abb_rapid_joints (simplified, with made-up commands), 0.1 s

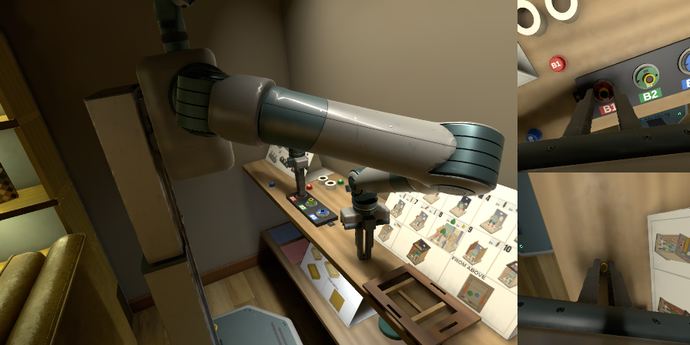R joints 73 37 -118 113 59 -63 12, 454 -186 15, 0 0 -100, 97 -26 0, 14. L joints 56 50 -91 120 -124 78 -113, 440 240 46, 0 0 -100, -13 -99 0, 33. Torso joints 831. Base. Camera 21 -786 652, 21 89 -41, 95 -29 -14
T_ROB_R: MoveAbsJ [72.9,37.1,-117.8,113.2,59.2,-62.6,12.1], v10, fine, tool0;
T_ROB_R: g_MoveTo 13.6;
T_ROB_L: MoveAbsJ [55.6,49.6,-91.3,119.6,-123.9,78.1,-113.2], v10, fine, tool0;
T_ROB_L: g_MoveTo 33.5;
Set_torso [830.6];
Set_base [0.0,0.0,0.0];

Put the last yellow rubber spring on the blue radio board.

T_ROB_R: MoveAbsJ [72.9,37.1,-117.8,113.2,59.2,-62.6,12.2], v10, fine, tool0;
T_ROB_R: g_MoveTo 12.3;
T_ROB_L: MoveAbsJ [55.7,49.6,-91.2,119.8,-123.8,78.2,-113.1], v10, fine, tool0;
T_ROB_L: g_MoveTo 33.3;
Set_base [0.0,0.1,0.0];
